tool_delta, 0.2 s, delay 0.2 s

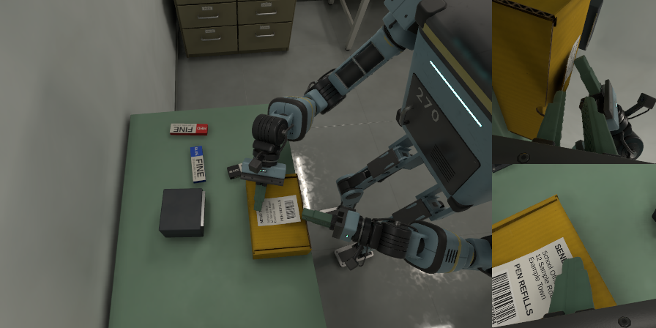R 33 755 280, -13 70 -71, -98 0 18, 0. L 160 743 250, -92 17 35, -18 -98 -1, 20. Base. Camera 837, 0 88 47, 100 0 0

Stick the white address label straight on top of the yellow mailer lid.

R494465493500499500501 L578529443499500500515 B500500500
